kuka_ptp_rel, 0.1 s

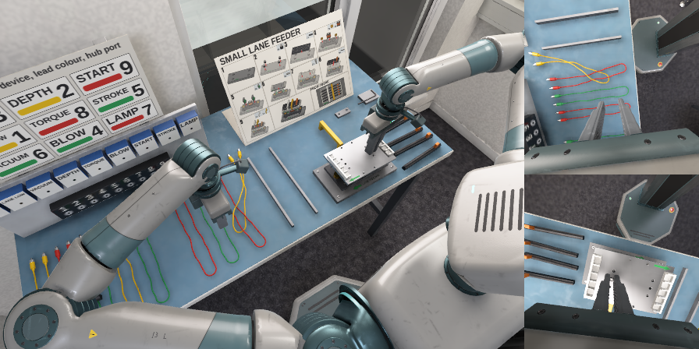R joints 109 54 -107 133 -82 82 -109, 448 -248 968, 0 0 -100, -10 100 0, 9. L joints 106 58 -90 130 106 -95 -17, 450 277 1039, 0 0 -100, -100 0 0, 32. Torso joints 673. Base. Camera 96 315 1775, 47 -23 -85, -50 -87 -4

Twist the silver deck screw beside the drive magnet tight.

R: GRIP(0.0)
